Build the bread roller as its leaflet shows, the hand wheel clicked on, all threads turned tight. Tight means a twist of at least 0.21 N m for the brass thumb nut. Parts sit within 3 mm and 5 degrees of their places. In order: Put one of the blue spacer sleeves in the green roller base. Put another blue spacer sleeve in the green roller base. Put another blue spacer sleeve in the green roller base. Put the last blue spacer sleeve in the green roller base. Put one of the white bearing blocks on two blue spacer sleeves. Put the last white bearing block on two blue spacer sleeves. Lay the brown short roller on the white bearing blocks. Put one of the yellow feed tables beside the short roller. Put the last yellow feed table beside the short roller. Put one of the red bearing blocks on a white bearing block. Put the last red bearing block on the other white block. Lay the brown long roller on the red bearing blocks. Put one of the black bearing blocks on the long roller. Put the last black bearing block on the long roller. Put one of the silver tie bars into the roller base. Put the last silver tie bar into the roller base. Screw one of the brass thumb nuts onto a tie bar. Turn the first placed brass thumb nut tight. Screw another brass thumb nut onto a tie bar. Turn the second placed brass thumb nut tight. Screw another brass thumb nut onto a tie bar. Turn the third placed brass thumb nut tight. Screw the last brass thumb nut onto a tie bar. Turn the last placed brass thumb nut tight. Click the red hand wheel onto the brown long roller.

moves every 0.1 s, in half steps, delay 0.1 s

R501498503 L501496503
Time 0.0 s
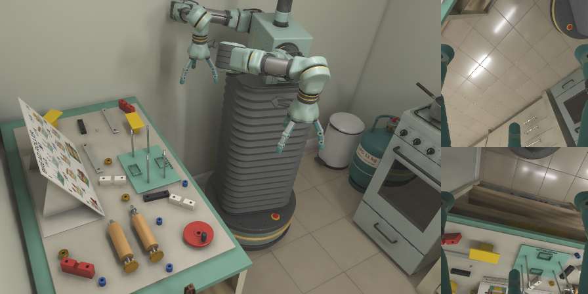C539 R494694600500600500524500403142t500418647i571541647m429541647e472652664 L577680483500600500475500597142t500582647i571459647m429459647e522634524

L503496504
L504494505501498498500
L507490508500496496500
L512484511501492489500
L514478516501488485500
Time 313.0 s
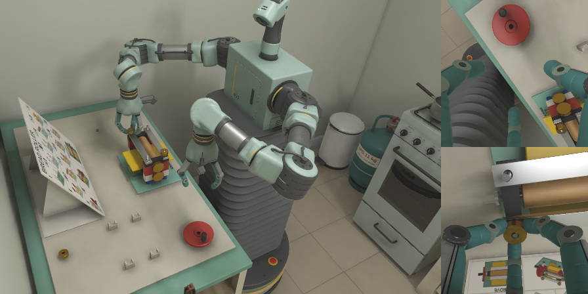C539 R437720532499600500482500402022t500482646i517510646m484509646e434675601 L503700453500600500413500451078t500547646i540476647m459477647e559653412

hold
hold
R504498502500494500500t500505498i494496497m507496497
R504498502500488500500t500501500i500500501m501500500
R505498503501470498500t500498500i501501500m499501500
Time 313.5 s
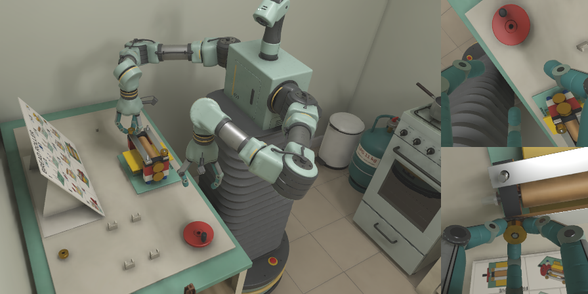C539 R437720532499600500483500401022t500482646i517510646m483509647e434674601 L503700453500600500413500451078t500547646i540476647m459477647e559653412

R504498502501448498500t500497500i502501500m498501500
R504500502501416498500t500496500i503501500m497502500
R502498501500390500500t500497500i503501500m498501499
R502498501500374500500m498502500
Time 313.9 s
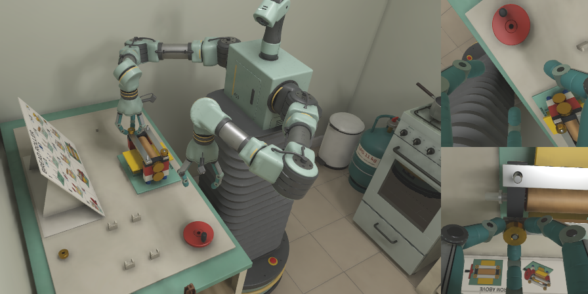C539 R437720532500600501519501402029t500478646i520512646m480511647e434671602 L503700453500600500413500451078t500547646i540476647m459477647e559653412

R502496501501368498500t500499500
R501496503501366498500t500498500m499501500
R501498503501366498500
R501498503500368500500
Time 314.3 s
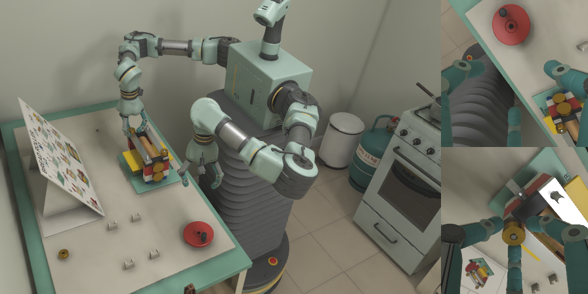C539 R437720532500600501590501456033t500476646i521512646m479513647e434664602 L503700453500600500413500451078t500547646i540476647m459477647e559653412

R502498501501368498500
R502496501501368498500
R502496501501366498500
R502496501501366498500
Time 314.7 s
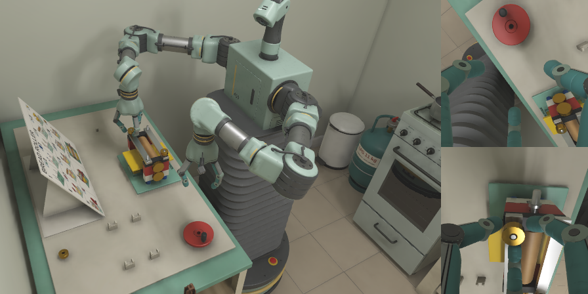C539 R437720532500600502597500526034t500475646i521512646m478513647e434659602 L503700453500600500413500451078t500547646i540476647m459477647e559653412

R502498501501366498500
R502498501501368498500
R504498502499368497500
R503496504499368497500
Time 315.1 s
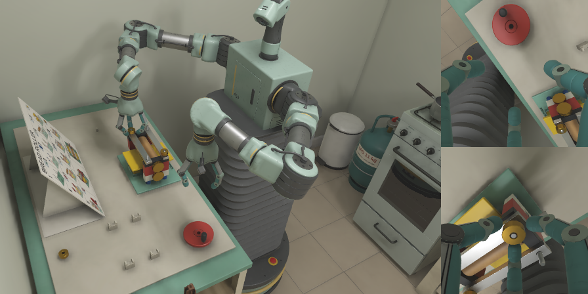C539 R437720532499600502537499593034t500475646i521512646m478513647e434654601 L503700453500600500413500451078t500547646i540476647m459477647e559653412

R501498503501368498500
R501498503500368500500
R502498501501366498500
R504498502501366498500
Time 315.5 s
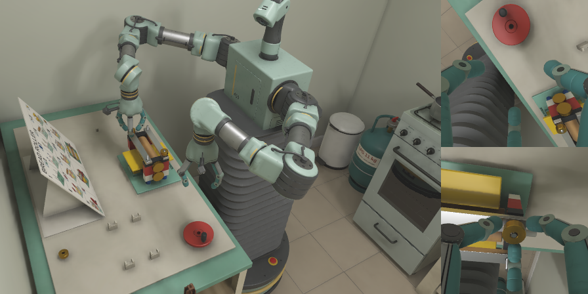C539 R437720532499600501457498590034t500475646i521512646m478513647e435649601 L503700453500600500413500451078t500547646i540476647m459477647e559653412

R502496501501366498500
R502496501499368497500
R501498503501368498500
R501498503501368498500
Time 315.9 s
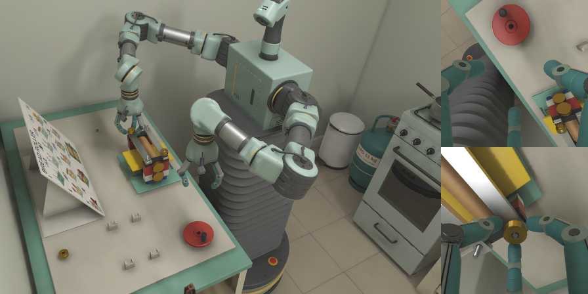C539 R437720532499600501408499540034t500475646i521512646m478513647e435645601 L503700453500600500413500451078t500547646i540476647m459477647e559653412

R502498501501366498500
R502496501501366498500
R502498501501366498500
R501498503501368498500
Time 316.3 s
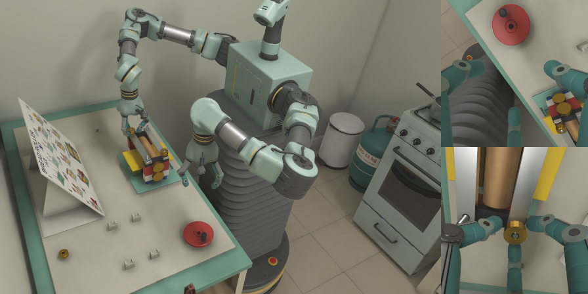C539 R437720532499600501409500459034t500475646i521512646m478513647e436642600 L503700453500600500413500451078t500547646i540476647m459477647e559653412

R501498503501376498500
R501498503501414498500
R502498501500456500500
hold
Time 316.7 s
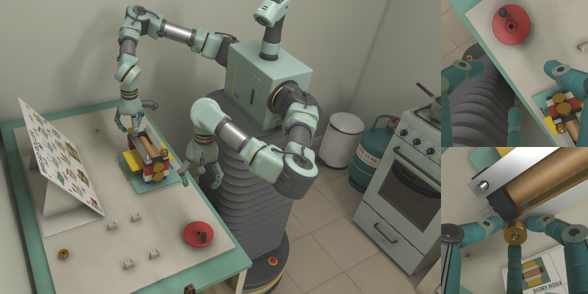C539 R437720532500600501453501412034t500475646i521512646m478513647e436640599 L503700453500600500413500451078t500547646i540476647m459477647e559653412

hold
hold
R502496501500504500500t500504500i496498500m504497500
R502496501500512500500
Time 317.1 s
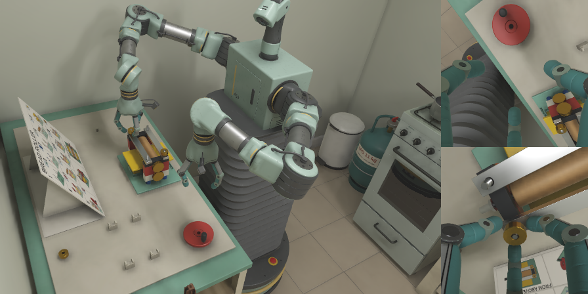C539 R437720532499600501455501411030t500477646i519511646m480511647e437640599 L503700453500600500413500451078t500547646i540476647m459477647e559653412

R502496501500530500500t500504500i496498500m504497500
R501496503500552500500t500504500i496497500m505498500
R501498503499582502500t500504500i496497500m502499500
R501498503499608502500t500500499i499499499m502499499
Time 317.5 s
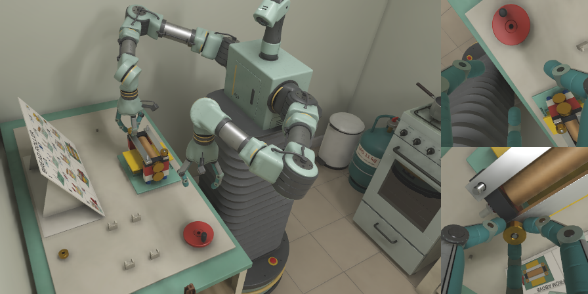C539 R437720532500600501432501427024t500480647i518509647m483511647e436641599 L503700453500600500413500451078t500547646i540476647m459477647e559653412

R501498503499624502500t500503498i492498496m506495496
R501498503499628502500t500506497i488497494m510492494
R501498503499630502500
R501498503498630504500t500507498i487497495m510492495
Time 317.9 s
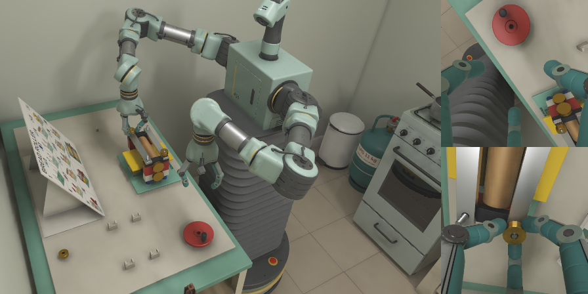C539 R437720532499600501400499495022t500481646i517508646m484510646e436644600 L503700453500600500413500451078t500547646i540476647m459477647e559653412

R503498504499630502500t500508497i487497494m511492494
R503498504499630502500i486496494m513492494
R503498504499630502500t500509496i485496493m513492493
R503498504499630502500m513491493
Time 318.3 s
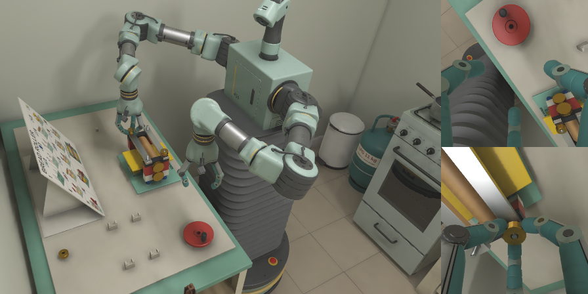C539 R437720532499600501435499576021t500482646i517508646m484510646e435648601 L503700453500600500413500451078t500547646i540476647m459477647e559653412

R503498504499630502500
R503498504499630502500
R503498504499630502500
R504498502499630502500
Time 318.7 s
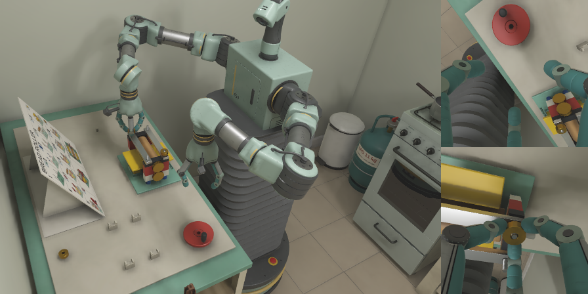C539 R437720532499600501509499600021t500482646i517508646m484509646e434652601 L503700453500600500413500451078t500547646i540476647m459477647e559653412

R504498502499630502500
R504498502499630502500
R504498502499630502500
R504498502499630502500i485497493
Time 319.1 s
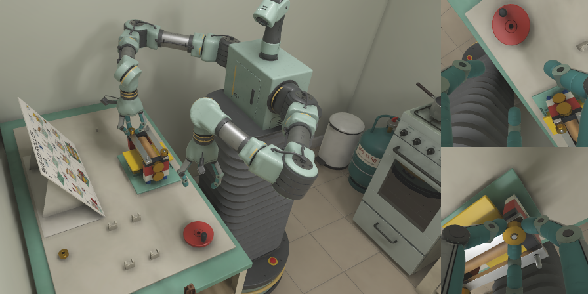C539 R437720532499600501571500570021t500482646i516508646m484509646e434656602 L503700453500600500413500451078t500547646i540476647m459477647e559653412

R504498502500630500500
R502496501500630500500
R502498501499630502500
R502498501501630503500e499538493 Le498502499
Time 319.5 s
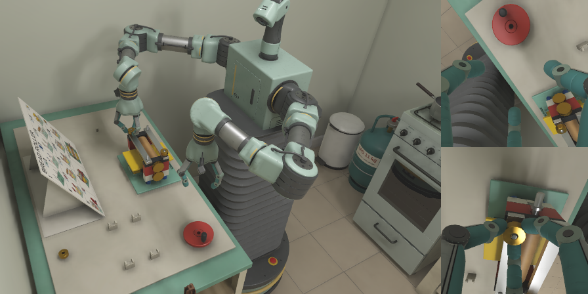C539 R437720532500600501599500487021t500482646i516509646m483509646e434661602 L503700453500600500413500451078t500547646i540476647m459477647e559653412

R502498501501630503500t500507497i486498494m512492494
R502498501499630502500t500506498i488498495m510493495
R502498501499630502500t500505498i489499496m509494496
R502498501499628502500m510493495
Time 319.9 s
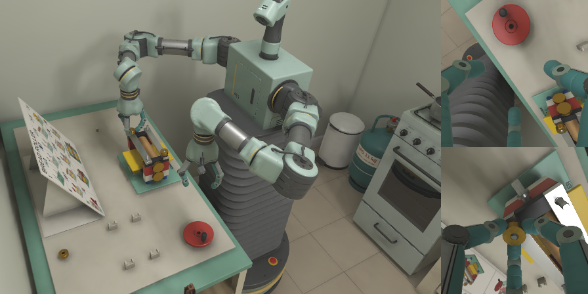C539 R437720532500600501559501419022t500481646i516510646m483509646e434668602 L503700453500600500413500451078t500547646i540476647m459477647e559653412

R500498500499630502500t500507497i487497495m512492494
R500498500499630502500t500505498i489498496m510494495
R500498500499630502500t500506498m511493495
R500498500499622502500t500507497i487497494m512493494
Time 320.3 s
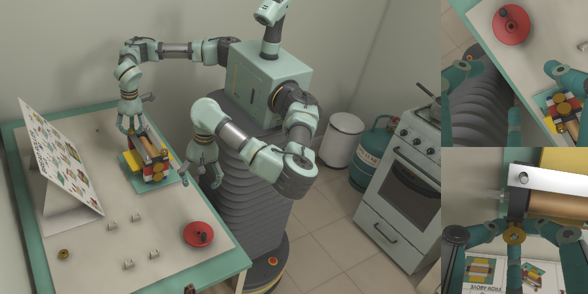C539 R437720532500600501493501400022t500481646i516510646m483509646e434674601 L503700453500600500413500451078t500547646i540476647m459477647e559653412

R499498502499586502500t500508496i486496493m513492493
Ri485496493m514492493
Rt500508496
hold
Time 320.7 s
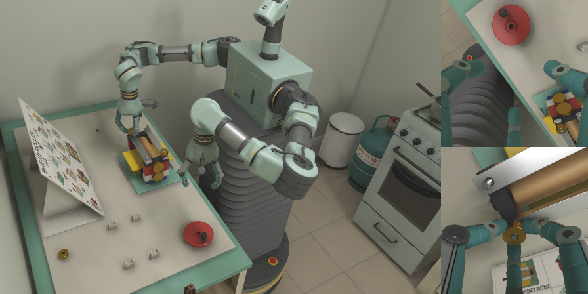C539 R437721532500600501457501410021t500482645i516509646m483509646e435677600 L503700453500600500413500451078t500547646i540476647m459477647e559653412

hold
R499496502500494500500t500504498i492498497m507496497
R499496502500488500500t500499500i499500500m500499500
R499496502500470500500t500499500i501501500m499501500
R501498503500448500500t500498500i502502500m498502500
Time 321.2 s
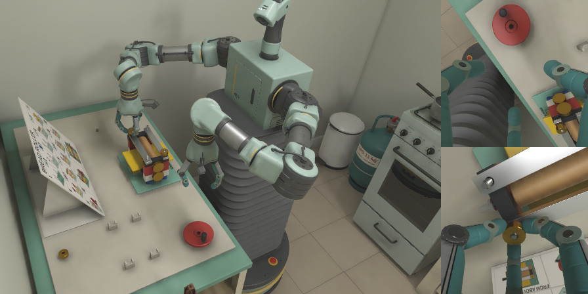C539 R437720532500600501460501408024t500480646i517509646m482509647e435676600 L503700453500600500413500451078t500547646i540476647m459477647e559653412

R501498503500416500500t500497500i503502500m497502500
R501498503501392498500
R502496501501376498500t500499500i502501500m498501500
R502496501501372498500t500499500i502501500m499501500
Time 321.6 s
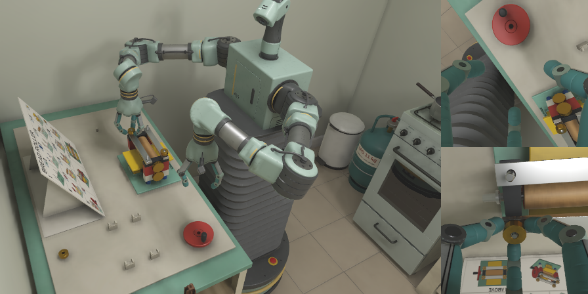C539 R437720532500600501522501402030t500477646i520512647m479511647e434671601 L503700453500600500413500451078t500547646i540476647m459477647e559653412

R504496502501372498500
R503498504501372498500t500499501
R501498503501372498500t500499501i501500500
R501498503501370498500
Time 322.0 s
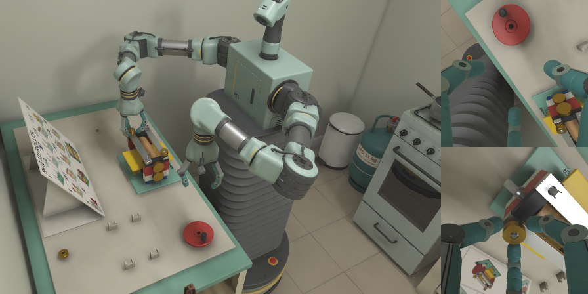C539 R437720532500600501585501447033t500476647i521512647m479512647e434665602 L503700453500600500413500451078t500547646i540476647m459477647e559653412

R502496501501372498500
R504496502501372498500m500501500
R502496501501372498500
R502498501501370498500
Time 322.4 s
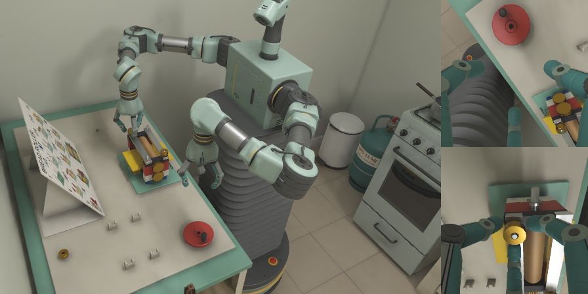C539 R437720532499600502599500514033t500475647i521512647m479512647e434659602 L503700453500600500413500451078t500547646i540476647m459477647e559653412

R502498501499370497500
R503498504499372497500
R501496503501372498500
R501496503500372500500
